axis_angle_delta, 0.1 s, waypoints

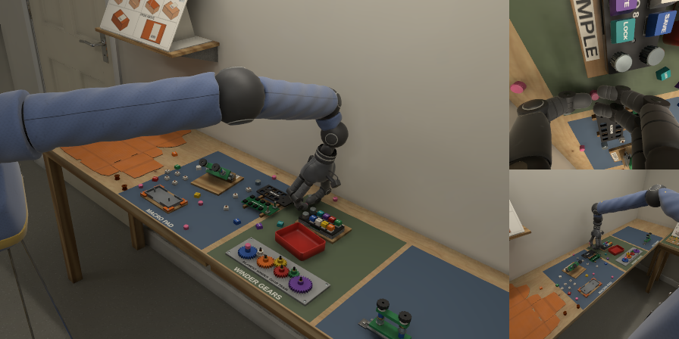R 945 -135 812, -19 20 -96, -98 -15 16, 5, tips 0 -15 158, 15 14 160, -15 9 159. Base. Camera 224 -1320 1699, 37 79 -49, 91 -42 1

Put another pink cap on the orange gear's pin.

position: -0.1 0.0 0.5; rotation: -0.61 0.79 -0.02 0.1; gripper: 0.3; thumb: 0.0 0.0 0.0; index: 0.0 -0.1 0.0; middle: 0.0 0.0 0.0
base: 0.0 0.0 0.0
